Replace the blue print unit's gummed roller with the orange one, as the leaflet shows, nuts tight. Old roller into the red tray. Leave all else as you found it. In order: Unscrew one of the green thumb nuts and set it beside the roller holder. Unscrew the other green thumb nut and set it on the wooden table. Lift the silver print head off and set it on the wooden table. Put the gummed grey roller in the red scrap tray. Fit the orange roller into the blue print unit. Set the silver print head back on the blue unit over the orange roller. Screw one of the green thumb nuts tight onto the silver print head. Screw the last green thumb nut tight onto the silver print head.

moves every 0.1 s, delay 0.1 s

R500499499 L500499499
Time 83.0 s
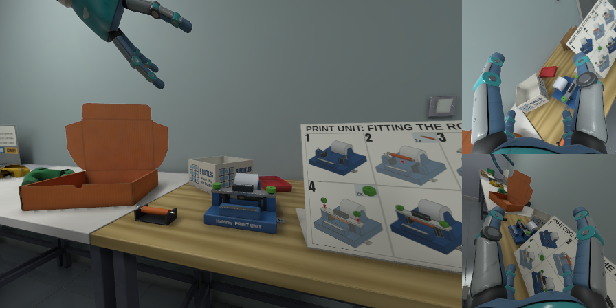C505 R580484291436507577573536558126t500427623i572500623m500572623r428500623e613537206 L471454332570530565570486430126t500573623i573500623m500427623r427500623e367463286 E526505

R500497499 L500497499
R499492499e506489494 L499492499e501497503
R499485499e509479490 L499485499e501492504
R499479499e508473490 L499479499e501486504
R500475499e508471493 L499475499e501482504
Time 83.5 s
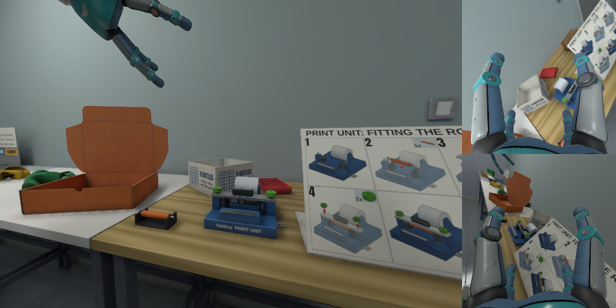C505 R580483291436507577573536558126t500427623i572500623m500572623r428500623e616535204 L471454332570530565570486430126t500573623i573500623m500427623r427500623e367464288 E526505

R500473500e509470495 L500472500e502480504
R500475500e506473496 L500475500e501481503
R500478500e503476496 L500478500e500482502
R500479499e503476495 L499479499e500482501
R500479499e503476496 L500478499e500482501
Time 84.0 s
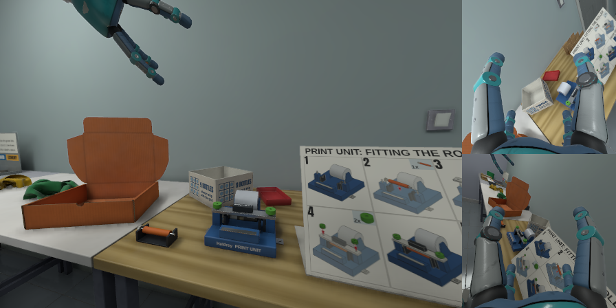C505 R580482291436507577573536558126t500427623i572500623m500572623r428500623e620531201 L471452332570530565570486430126t500573623i573500623m500427623r427500623e368465289 E526505

R500480500e502478496 L500480499e500483502
R499480500e501478496 L500480500e500483502
R499478499e502476496 L500478500e501482502
R499478499e503476496 L500479499e501483503
R500479500e503476496 L500479499e501484503
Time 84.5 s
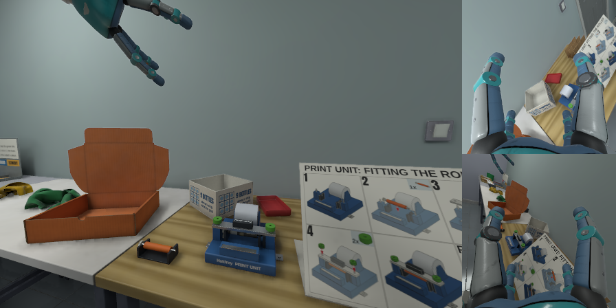C505 R580482291436507577573536558126t500427623i572500623m500572623r428500623e621530200 L471453332570530565570486430126t500573623i573500623m500427623r427500623e368467291 E526505

R500479500e502476496 L499479500e501484503
R500478499e503475496 L499478500e501484504
R500481499e502477495 L500481499e502487505
R500486499e501481494 L500486499e502492506
R500493500e501488494 L500492500e502499506
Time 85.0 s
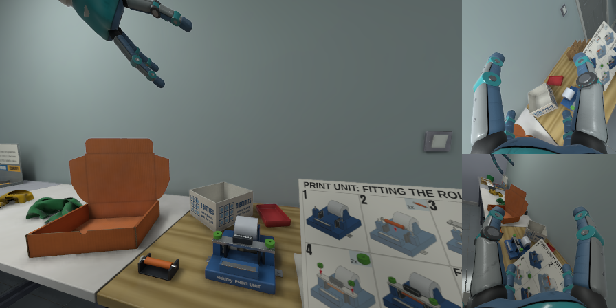C505 R580484291436507577573536558126t500427623i572500623m500572623r428500623e622529197 L471455332570530565570486430126t500573623i573500623m500427623r427500623e369470293 E526505

Re502495497 Le502502504
hold
hold
L499498499
R499498499
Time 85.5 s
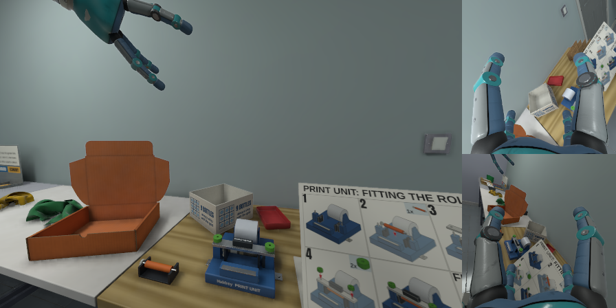C505 R580484291436507577573536558126t500427623i572500623m500572623r428500623e623528196 L471455332570530565570486430126t500573623i573500623m500427623r427500623e370472294 E526505

B500500494
B500500481
L501498499 B500500463
R501499498 B500499448
L501499500 B500498438
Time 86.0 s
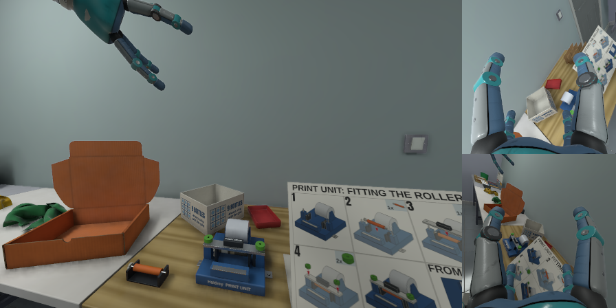C505 R580484291436507577573536558126t500427623i572500623m500572623r428500623e623528197 L471455332570530565570486430126t500573623i573500623m500427623r427500623e370471294 E526505

R501499500 B500497431
B500496432
L500499500 B500494438
B500492449
B500491462
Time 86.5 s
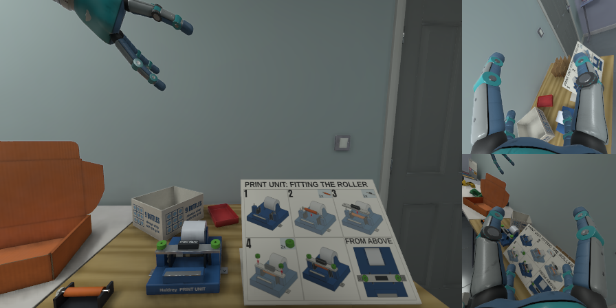C505 R580484291436507577573536558126t500427623i572500623m500572623r428500623e623528196 L472455332570530565570486430126t500573623i573500623m500427623r427500623e370471294 E526505

B501490480
L498498499 B507489492
R499498500 L497498498 B520488498
B535489510
B547491523
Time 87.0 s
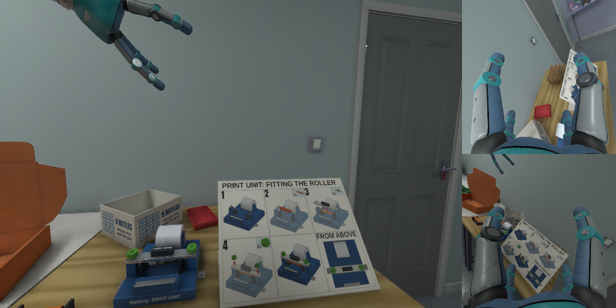C505 R580484291436507577573536558126t500427623i572500623m500572623r428500623e623528198 L471454332570529565570486430126t500573623i573500623m500427623r427500623e370472295 E526505

B554492523
B555493523
B550494523
B541494524
R498498498 B527495524
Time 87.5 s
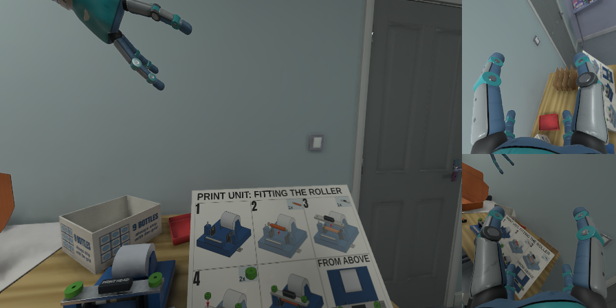C505 R580484291436507577573536558126t500427623i572500623m500572623r428500623e622528196 L471455332570530565570486430126t500573623i573500623m500427623r427500623e369472293 E526505

hold
hold
hold
hold
L502500504
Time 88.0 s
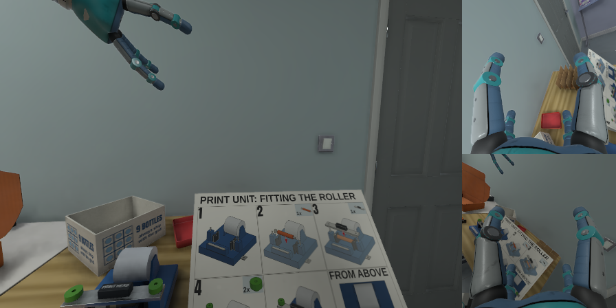C505 R580484291436507577573536558126t500427623i572500623m500572623r428500623e623528197 L471455332570530565570486430126t500573623i573500623m500427623r427500623e370472294 E526505

hold
hold
hold
hold
hold
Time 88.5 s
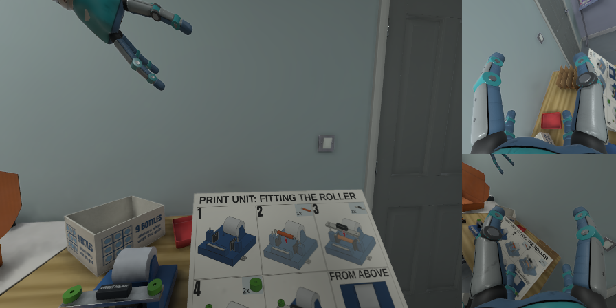C505 R580484291436507577573536558126t500427623i572500623m500572623r428500623e623528197 L471455332570530565570486430126t500573623i573500623m500427623r427500623e370472294 E526505

B500500500 E505504
E526521
E557545
E584566
E595575
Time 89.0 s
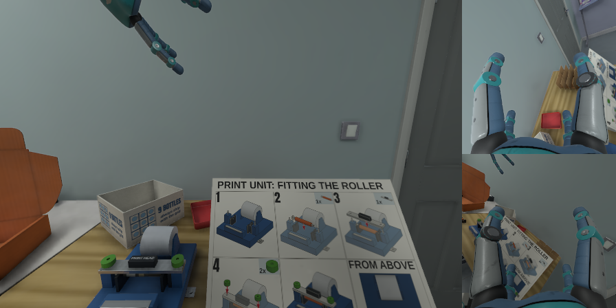C514 R590481276452507587583536543126t500427623i572500623m500572623r428500623e615525175 L491452336581530551556486418126t500573623i573500623m500427623r427500623e384469318 E537514

E584566
E555544
hold
hold
hold
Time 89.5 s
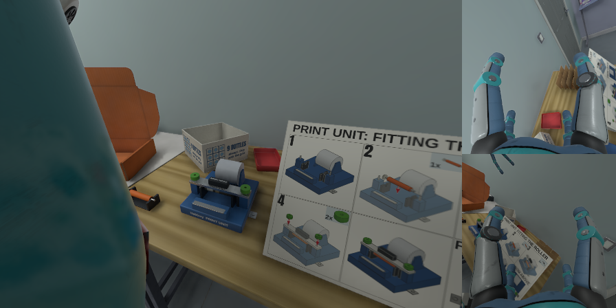C527 R600476249479507598592536517126t500427623i572500623m500572623r428500623e594520145 L522447336592530525530486406126t500573623i573500623m500427623r427500623e415464349 E554527

hold
hold
hold
L500505503499499502500t500496500i496500500m500504500r504500500
L501511506498498504500t500488500i488500500m500512500r512500500
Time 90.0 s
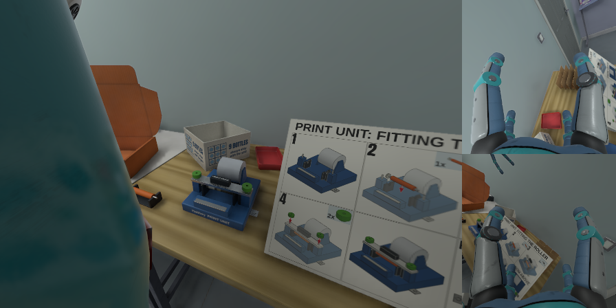C527 R600476249479507598592536517126t500427623i572500623m500572623r428500623e593520145 L523448336592531525530486406126t500572623i572500623m500428623r428500623e415464350 E554527

L500516509497498505500t500488500i488500500m500512500r512500500
L499520510497497506500t500490500i489500500m500511500r511500500
L499524512496497507500t500494500i489500500m500511500r511500500
L499526512496497508500t500495500i489500500m500511500r511500500
L497529513495496510500t500495500i489500500m500511500r511500500
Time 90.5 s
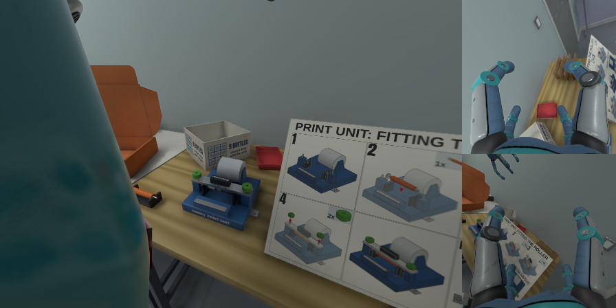C527 R600476249479507598592536517126t500427623i572500623m500572623r428500623e593520145 L523460342586543527537484408096t500556624i553500624m500447624r447500624e414466349 E554527

L496531513495496510500t500494500i489500500m500511500r511500500
L494534512495496511500t500493500i489500500m500511500r511500500
L493537512495496512500t500492500i488500500m500511500r511500500
L491538511495496512500t500491500i490500500m500510500r510500500
L489540510494496512500t500491500i495500500m500505500r505500500e496501497
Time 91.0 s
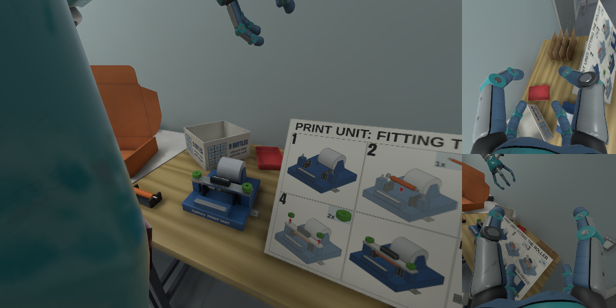C527 R600476249479507598592536517126t500427623i572500623m500572623r428500623e593520145 L519480349573563528547484413069t500545624i537500624m500463624r463500624e413468349 E554527

L488540509494496513500t500489500i496500500m500504500r504500500
L486541507494496513500t500495499i491500498m500509498r509500498
L484541505494496513500t500484495i475500491m500526491r526500491
L482542504494497514500t500495499i495500499m500505499r505500499
L480540502494497514500t500500501i508500502m500492502r492500502
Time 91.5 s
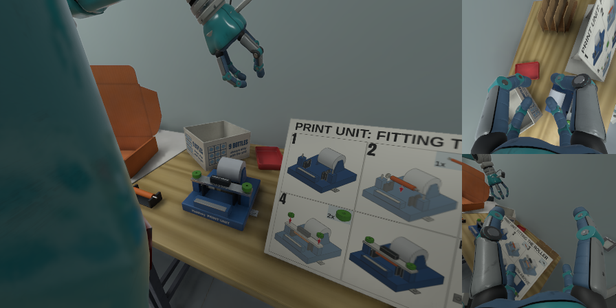C527 R600476249479507598592536517126t500427623i572500623m500572623r428500623e593520145 L511504353553581524556487418034t500528621i519500619m500481619r481500619e411468348 E554527

L479540500493497514500
L478538499493497513500
L476537497494498513500
L476535495494498513500
L476532494494498512500
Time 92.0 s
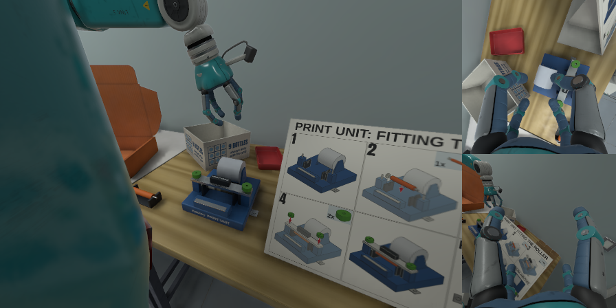C527 R600476249479507598592536517126t500427623i572500623m500572623r428500623e593520145 L498525351530594515562492422052t500533623i533500623m500467623r467500623e410470347 E554527

L477529494494499512500
L477527493494499511500
L478524493495499510500
L478523492495499510500
L481519492496500509500
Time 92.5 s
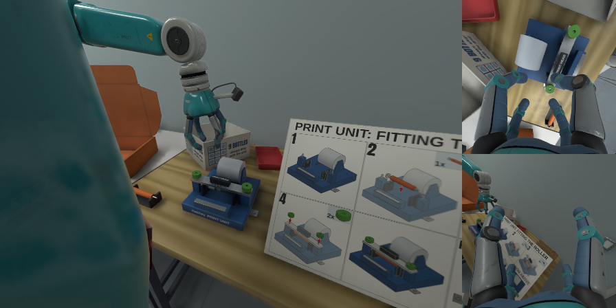C527 R600476249479507598592536517126t500427623i572500623m500572623r428500623e593520145 L486540347510599505565497424052t500533623i533500623m500467623r467500623e409473347 E554527

L483516493496500507500
L485513494497500506500
L487510494497500505500
L493504496498500503500
hold
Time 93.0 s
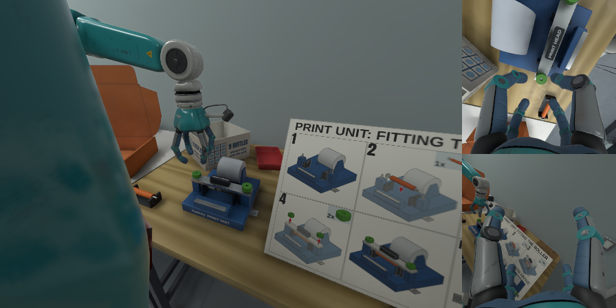C527 R600476249479507598592536517126t500427623i572500623m500572623r428500623e593520145 L479547344500600500565500424052t500533623i533500623m500467623r467500623e408475346 E554527

L500499500
hold
hold
hold
hold
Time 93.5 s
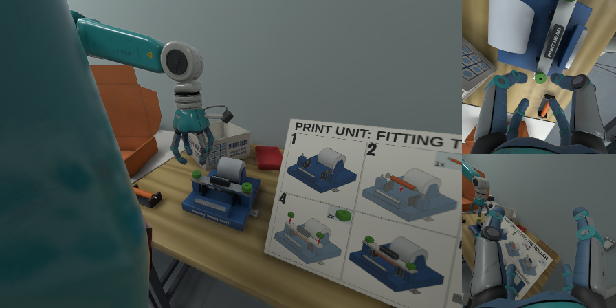C527 R600476249479507598592536517126t500427623i572500623m500572623r428500623e593520145 L479547344500600500565500424052t500533623i533500623m500467623r467500623e409475346 E554527

hold
L500497500
hold
hold
hold
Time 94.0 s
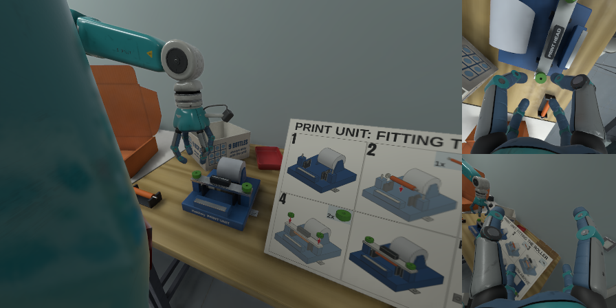C527 R600476249479507598592536517126t500427623i572500623m500572623r428500623e593520145 L479546344500600500565500424052t500533623i533500623m500467623r467500623e409475347 E554527

L499501499500516500500
L498503499501533500500
L499503499501539500500
L499503499500539501500
L499504499500540501500
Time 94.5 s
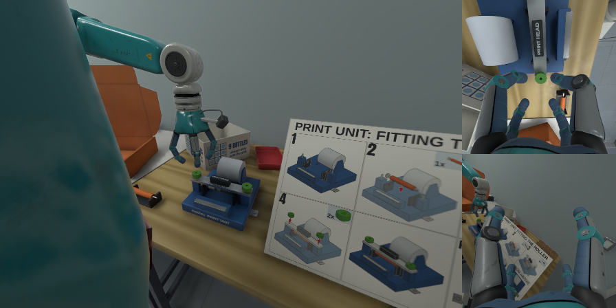C527 R600476249479507598592536517126t500427623i572500623m500572623r428500623e593520145 L478548344500600500518500402052t500533623i533500623m500467623r467500623e409474347 E554527

L499504499500540500500
L499503499500540500500
L498503499500540500500
L499503499500540500500
L499503499500540500500
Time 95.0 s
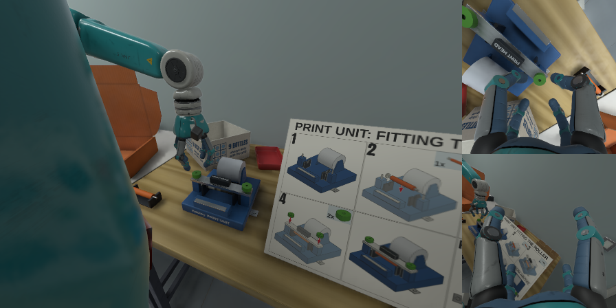C527 R600476249479507598592536517126t500427623i572500623m500572623r428500623e593520145 L478551344500600500446500416052t500533623i533500623m500467623r467500623e410473347 E554527

L499503500501539500500
L499503500501535500500
L499501499500522500500
L499500499
hold
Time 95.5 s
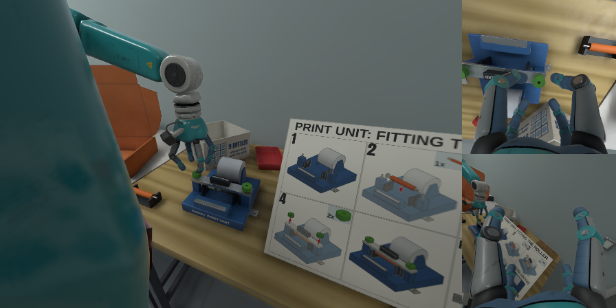C527 R600476249479507598592536517126t500427623i572500623m500572623r428500623e593520145 L478552344500600500413500451052t500533623i533500623m500467623r467500623e410473347 E554527

hold
hold
hold
hold
hold
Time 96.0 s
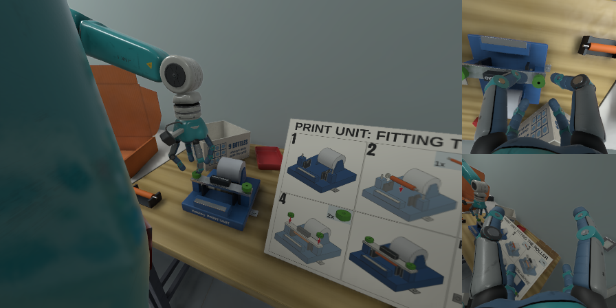C527 R600476249479507598592536517126t500427623i572500623m500572623r428500623e593520145 L478552344500600500413500450052t500533623i533500623m500467623r467500623e410473347 E554527

L500507500
L500515500t500496500i496500500m500504500r504500500
L500517500t500488500i488500500m500512500r512500500
L499515499t500488500i488500500m500512500r512500500
L499508499t500488500i488500500m500513500r513500500
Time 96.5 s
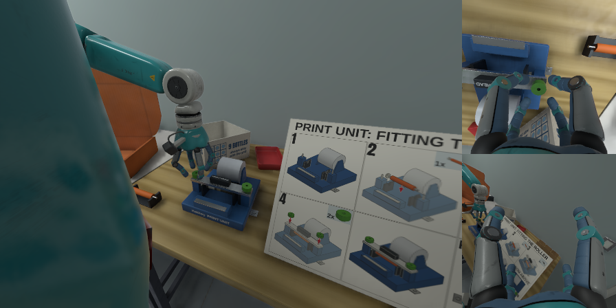C527 R600476249479507598592536517126t500427623i572500623m500572623r428500623e593520145 L478559343500600500413500450034t500523623i524500623m500476623r476500623e410480347 E554527

Lt500496499i493500498m500507498r507500498
L500499500t500484492i477500488m500523488r523500488
Lt500497499i496500498m500505498r504500498
Lt500486493i479500489m500522488r522500489
Lt500474482i464500472m500537471r536500472
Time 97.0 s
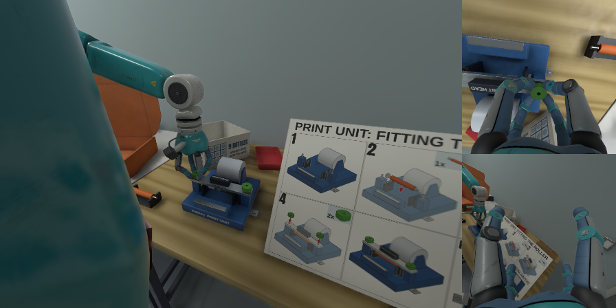C527 R600476249479507598592536517126t500427623i572500623m500572623r428500623e593520145 L478560343500600500413500450020t500516622i517500622m500483622r483500622e410480347 E554527

L500498500500496500500t500468474i458500459m500543458r542500458
L500498500500478500500t500469475i459500461m500542460r541500460
L500498500500458500500t500470477i460500463m500541462r540500462
L500498500500448500500t500471477e495512496
L500498500500447500500i461500464m500540463r540500463
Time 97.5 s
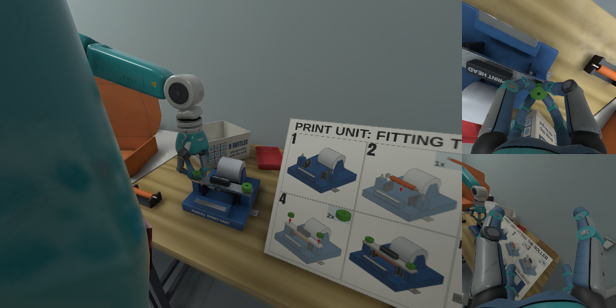C527 R600476249479507598592536517126t500427623i572500623m500572623r428500623e593520145 L478560343500600500449500414018t500515621i516500621m500484622r484500622e409484346 E554527

L499498500500446499500
L499498500500447499500
L499498500500447500500
L499498500500446500500
L499498500500446500500
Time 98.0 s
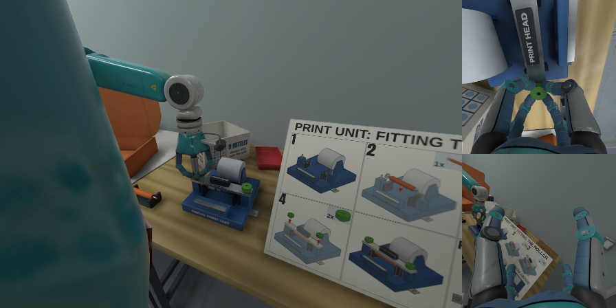C527 R600476249479507598592536517126t500427623i572500623m500572623r428500623e593520145 L478560343500600500544500410018t500515621i516500621m500484622r485500622e407490344 E554527

L499498500500446500500e496517493
L499498500500447500500
L499498500500446499500
L499498500500446499500
L498498500500447500500
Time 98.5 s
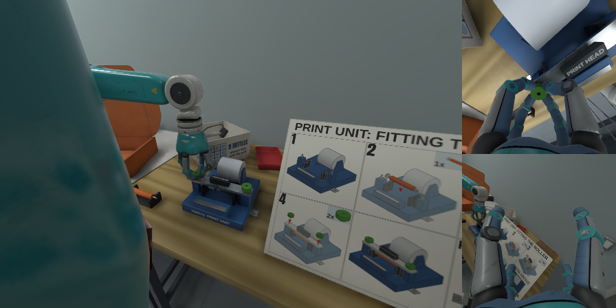C527 R600476249479507598592536517126t500427623i572500623m500572623r428500623e593520145 L478560343500600500599500488018t500515621i516500621m500484622r484500622e406499340 E554527

L498498500500446500500e499521490
L498498500500447500500
L498498500500446500500
L498498500500446500500
L498498500500447500500
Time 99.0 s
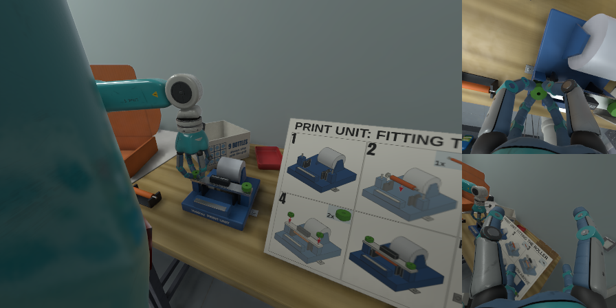C527 R600476249479507598592536517126t500427623i572500623m500572623r428500623e593520145 L478560343500600500564500576018t500515621i516500621m500484622r484500622e406509335 E554527

L498498500500446500500e502513492
L498498500500446500500e500503498
L498498499500446500500e500501499
L498498499500447500500e500499500
L498498499500446500500e500501499
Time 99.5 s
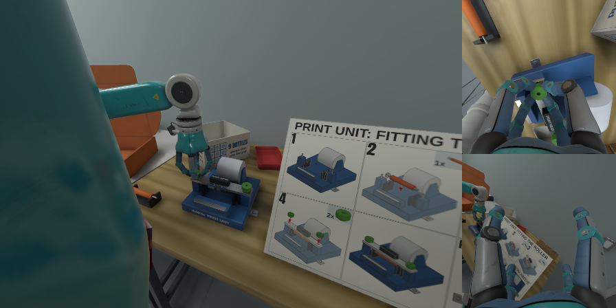C527 R600476249479507598592536517126t500427623i572500623m500572623r428500623e593520145 L478560343500600500471500596018t500515621i516500621m500484622r484500622e406513332 E554527

L498498499500446500500e500501499
L499498499500446500500
L499498500500447500500
L499498500500450500500
L499498500500468500500
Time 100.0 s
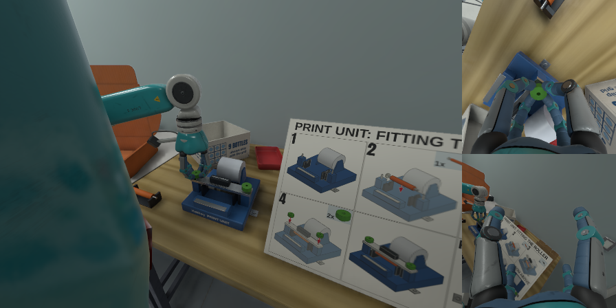C527 R600476249479507598592536517126t500427623i572500623m500572623r428500623e593520145 L478560344500600500404500529018t500515621i516500621m500484622r485500622e408520328 E554527

hold
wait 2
Lt500484490i476500485m500525484r525500484
Lt500499500i499500500m500501500r501500500
Lt500501500i501500500m500499500r499500500
L499499499t500502500i502500500m500498500r498500500
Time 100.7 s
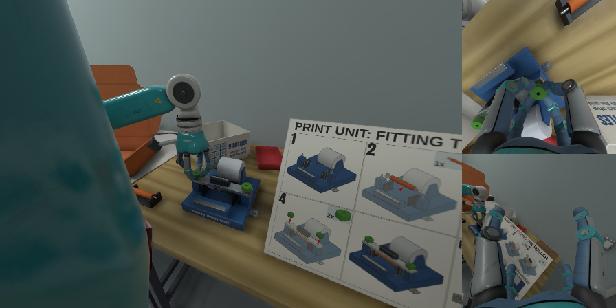C527 R600476249479507598592536517126t500427623i572500623m500572623r428500623e593520145 L478560344500600500402500519021t500516622i518500622m500482623r483500622e409521328 E554527

Lt500503499i502500499m500498499r497500499
Lt500506500i505500500m500495500r494500500
Lt500506501i505500501m500494500r494500500
Li505500501m500496501r495500501
L500499500500512500500t500503501
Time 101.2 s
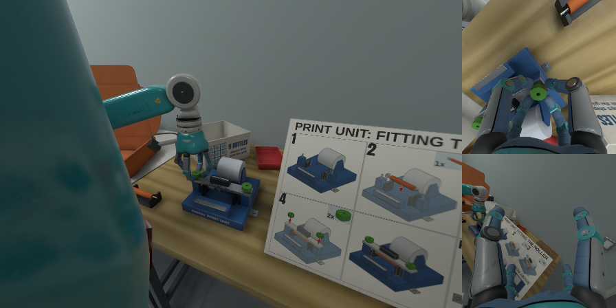C527 R600476249479507598592536517126t500427623i572500623m500572623r428500623e593520145 L478560343500600500402500520034t500523622i523500622m500476623r477500622e409521327 E554527

L500499500500534500500
L500499500500551500500
L500499500500556500500
L500499500500556500500
L500498500500556500500
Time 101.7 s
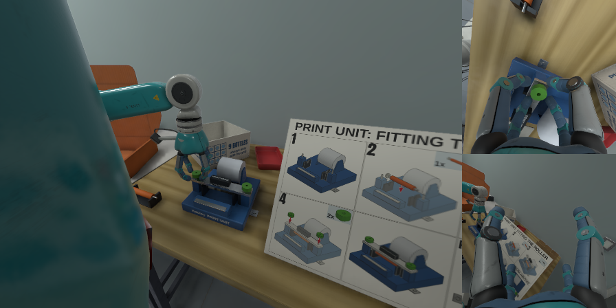C527 R600476249479507598592536517126t500427623i572500623m500572623r428500623e593520145 L478560344500600500441500581037t500525623i525500623m500475623r475500623e406510334 E554527

L500498499500556500500
L499499499500556500500
L499499500500557500500
L500499500500557500500
L500498500500556500500
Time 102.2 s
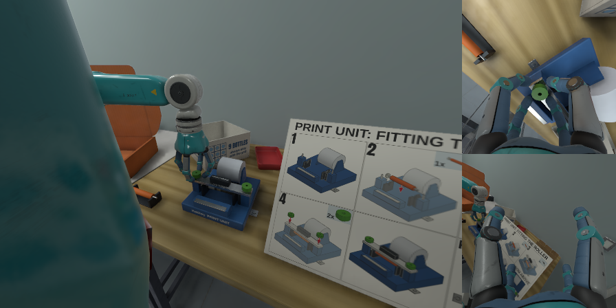C527 R600476249479507598592536517126t500427623i572500623m500572623r428500623e593520145 L478560344500600500540500591037t500525623i525500623m500475623r475500623e406498340 E554527

L500498499500556500500
L500499499501555500500
L500499500501556500500
L499499500500556500500t500496500i496500500m500505500r504500500
L500499500500556500500
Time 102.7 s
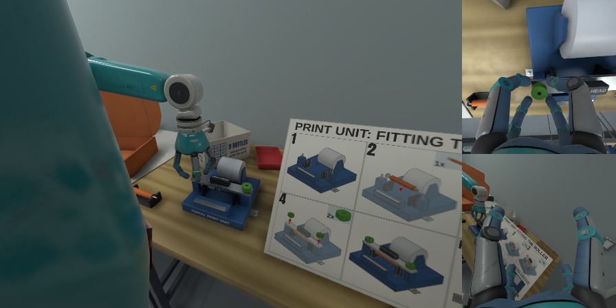C527 R600476249479507598592536517126t500427623i572500623m500572623r428500623e593520145 L478560343500600500599500512037t500525623i525500623m500475623r475500623e408488344 E554527

L500499500500544500500t500496500i496500500m500505500r505500500
L500498499500521500500t500496500i496500500m500505500r505500500
L499498500500506500500t500496500i496500500m500504500r505500500
L499499500t500498500i498500500m500501500r502500500
Lt500492497i488500495m500513494r512500495
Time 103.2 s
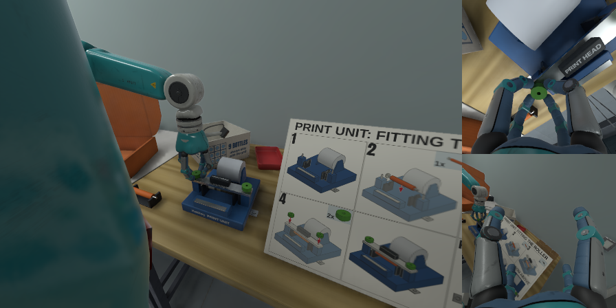C527 R600476249479507598592536517126t500427623i572500623m500572623r428500623e593520145 L478560343500600500592500462024t500519623i519500623m500481624r481500623e408485345 E554527

L499499500500487500500t500486492i479500488m500522487r521500487
L499499500500465500500t500485491i478500487m500523486r523500486
L500499500500449500500t500486493i481500490m500520489r520500489
L500498500500444500500t500486493i481500490m500520489r520500489e496519493
L499498500500444500500t500485492i479500488m500522487r522500487
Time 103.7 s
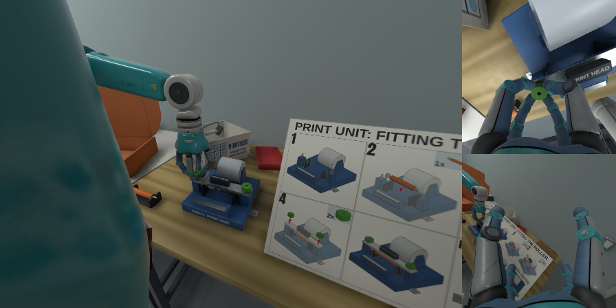C527 R600476249479507598592536517126t500427623i572500623m500572623r428500623e593520145 L478560343500600500599500515020t500517622i517500622m500484622r484500622e407491344 E554527

L499498500500444500500i480500488
L499498500500444500500t500486492i480500489m500521488r521500488
L499498500500444500500i481500489
L499498500500444500500t500484491i478500487m500524486r524500486
L499498500500444500500t500485492i479500488m500522487r522500487
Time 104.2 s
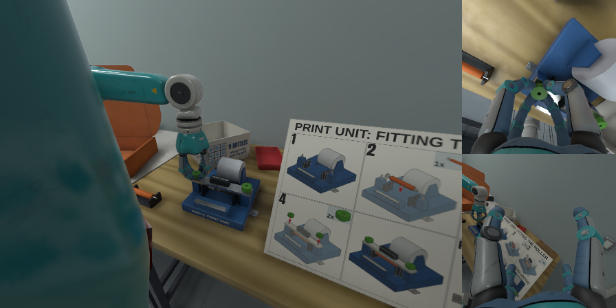C527 R600476249479507598592536517126t500427623i572500623m500572623r428500623e593520145 L478560343500600500537500593019t500517622i516500622m500484622r483500622e406500339 E554527

L499498500500444500500t500483490i477500485m500525484r525500484
L499498500500444500500t500485492i480500488m500522487r522500487
L499498500500444500500t500483490i477500486m500525484r525500484
L498498500500443500500t500486492i480500489m500522487r522500487
L498498500500444500500t500493496i489500495m500512494r512500494
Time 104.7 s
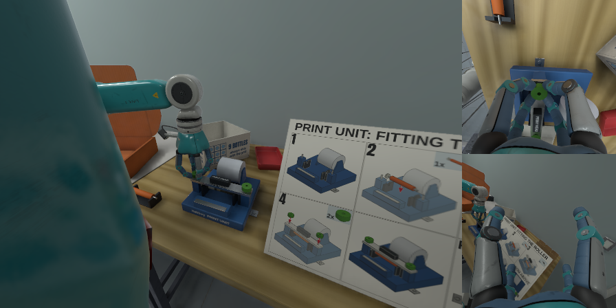C527 R600476249479507598592536517126t500427623i572500623m500572623r428500623e593520145 L478560343500600499439500579019t500516622i516500622m500484622r483500622e406512333 E554527

L498498500500444500500t500501500i499500500m500501500r501500500
L498498500501469500500t500502500i501500500m500499500r499500500
L499499500501513500500t500503500i502500500m500498500r498500500
L499499500500545500500t500504500i503500499m500498499r497500499
L499499500500556500500t500505501i505500500m500495500r494500500
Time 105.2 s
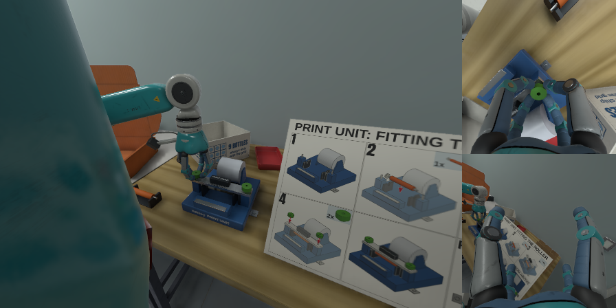C527 R600476249479507598592536517126t500427623i572500623m500572623r428500623e593520145 L478560344500600500413500550026t500519622i519500622m500480623r481500623e407514332 E554527

L500499499500556500500t500504501i505500501m500494500
L500499499500556501500t500503501i504500501
L500499500500556500500m500498500e500480511
L500499500500557500500i502500500r499500500
L500499499500557500500t500501500
